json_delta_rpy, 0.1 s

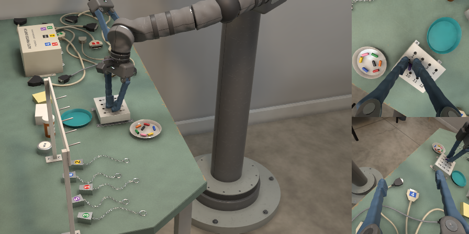R 453 -241 147, 14 77 -62, 92 13 38, 124. L 709 -35 60, 21 -1 -98, -7 -100 0, 11. Camera 1866 1102 1128, -66 -50 -57, -62 79 3

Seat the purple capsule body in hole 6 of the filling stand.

{"left": {"position": {"x": 0.0, "y": -0.1, "z": -0.7}}}
